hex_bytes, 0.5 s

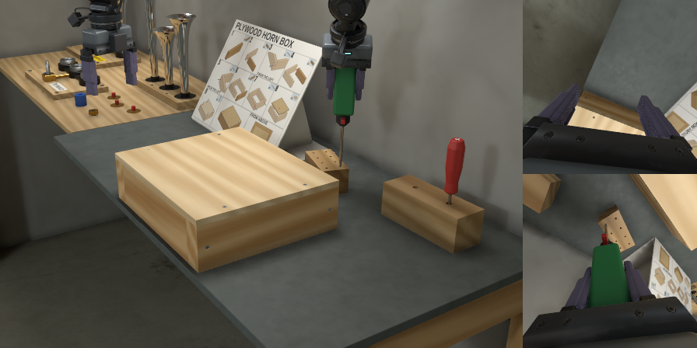R 168 393 1334, 3 94 33, -99 -1 11, 46. L -325 400 1422, 0 100 0, 66 0 75, 94. Base. Camera 612, 0 40 92, 100 0 0

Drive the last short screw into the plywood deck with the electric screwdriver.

7D48017947F48017FD9CA800800800800800800000800800800
